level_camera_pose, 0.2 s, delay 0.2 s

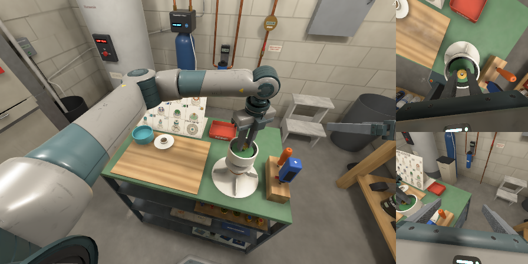R 485 354 370, -18 63 75, 98 11 14, 128. L 175 471 388, 0 100 0, 94 0 34, 27. Base. Camera 699, 0 72 70, 100 0 0
R621588342482563575598511514128 L544618347500600500594500534027 B500500500

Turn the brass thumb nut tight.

L544618347500600500581500442000
